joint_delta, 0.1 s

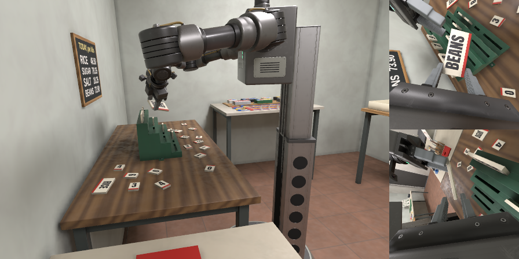R joints 76 29 -78 85 -61 34 -87, 514 -47 275, -31 77 -56, 71 -20 -67, 30. L joints 79 38 -85 119 -49 -22 -159, 526 67 271, 37 -59 -72, -52 51 -69, 51. Torso joints 843. Base. Camera 240 1108 419, 10 -96 -25, -100 -9 -4

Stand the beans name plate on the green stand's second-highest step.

R496497500503503494502500 L500501500500500500501492 B500500500
